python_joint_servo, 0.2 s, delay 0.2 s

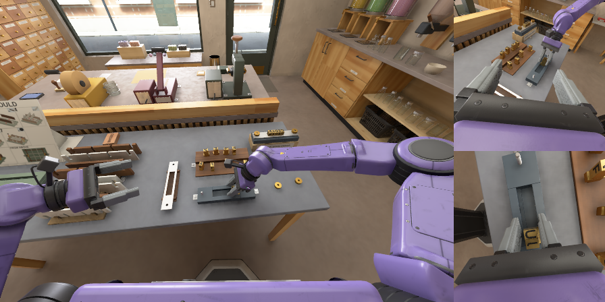R joints 104 38 59 114 97 46 -45, 419 -19 888, -4 49 -87, 100 9 0, 33. L joints 141 139 56 142 98 80 -70, 355 270 1088, 50 -81 -30, -85 -52 -3, 94. Torso joints 744. Base. Camera 128 0 1457, 66 -1 -75, -1 -100 0
right.servo_j([1.821, 0.663, 1.037, 1.997, 1.689, 0.795, -0.777])
right.gripper.move(0.033)
left.servo_j([2.453, 2.425, 0.980, 2.476, 1.717, 1.390, -1.224])
left.gripper.move(0.094)
torso.move(0.744)
base.move(0.000, 0.000, 0.000)

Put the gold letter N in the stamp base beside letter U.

right.servo_j([1.951, 0.649, 1.113, 1.979, 1.705, 0.829, -0.494])
left.servo_j([2.454, 2.423, 0.978, 2.474, 1.717, 1.389, -1.224])
